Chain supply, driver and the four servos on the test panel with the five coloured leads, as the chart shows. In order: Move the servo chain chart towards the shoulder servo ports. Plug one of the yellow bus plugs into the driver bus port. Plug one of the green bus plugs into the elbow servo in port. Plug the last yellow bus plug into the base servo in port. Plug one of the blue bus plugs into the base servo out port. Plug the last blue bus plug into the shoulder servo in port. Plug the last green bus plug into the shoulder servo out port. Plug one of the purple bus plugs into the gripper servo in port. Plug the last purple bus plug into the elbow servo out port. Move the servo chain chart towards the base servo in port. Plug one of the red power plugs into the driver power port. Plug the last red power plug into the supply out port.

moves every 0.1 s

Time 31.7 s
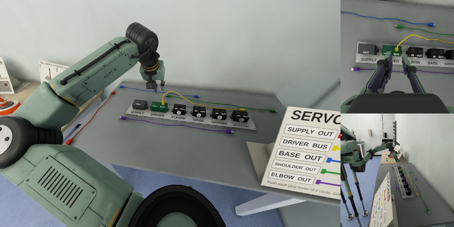C544 R488576378510589544599495488025e425555289

hold
hold
hold
B499497500
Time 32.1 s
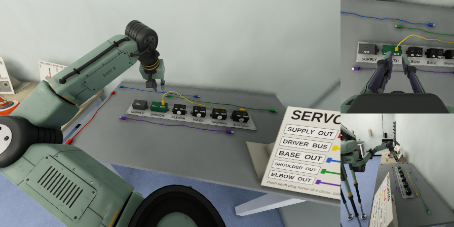C544 R488576378510589544599495488025e425554289

B497491500
B495483500
B493476500
B491470500
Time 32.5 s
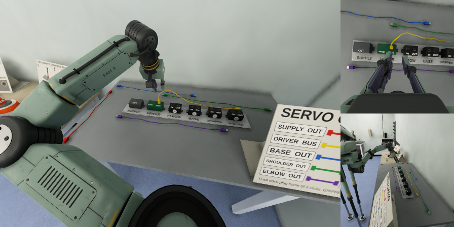C544 R488576378510589543599495488025e423554290

B490466500
B489463500
B489462500
B489461500
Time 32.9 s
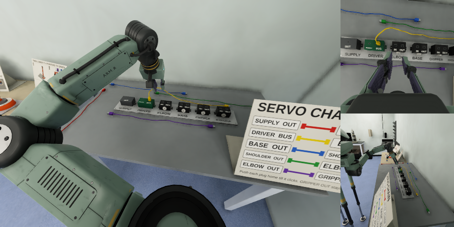C544 R488576378510589544599495488025e423554290

B489462500
B489464500
B491469500
B492475500
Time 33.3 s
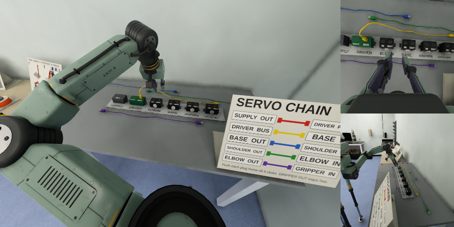C544 R488576378510589544599495488025e423554290

B494482500
B497488500
hold
hold
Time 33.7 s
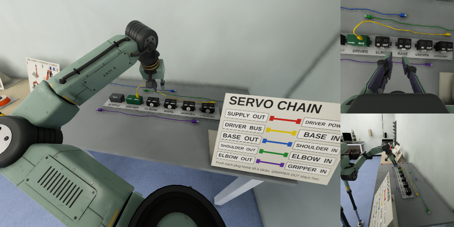C544 R488576378510589544599495488025e425554289

hold
hold
hold
hold
hold
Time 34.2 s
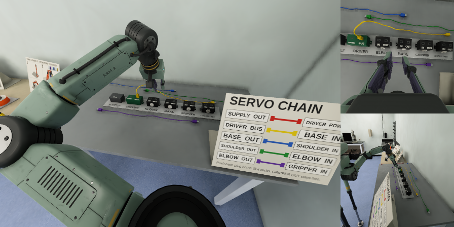C544 R488576378510589544599495488025e425554289

R499496505500503504505
R499492511501506509500
R499491516501508511500
R498492520501507510500
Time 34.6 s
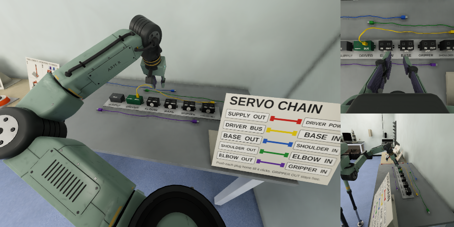C544 R488573382504590544598505480030e428551293

R497494522501507510500
R498495522501507511500e514487514
R498497522501506511500e515487514
R498498523501506512500
